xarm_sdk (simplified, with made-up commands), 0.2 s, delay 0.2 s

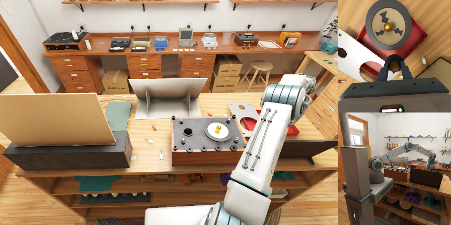R 552 -465 112, 1 0 -100, -73 -69 0, 33. Base. Head -3 45. Camera -12 145 737, 71 -4 -70, -5 -100 0
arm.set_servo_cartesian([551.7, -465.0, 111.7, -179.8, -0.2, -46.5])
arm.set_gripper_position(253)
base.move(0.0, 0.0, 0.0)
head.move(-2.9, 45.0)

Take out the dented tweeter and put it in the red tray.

arm.set_servo_cartesian([552.8, -464.6, 102.3, -179.8, -0.3, -46.6])
arm.set_gripper_position(176)
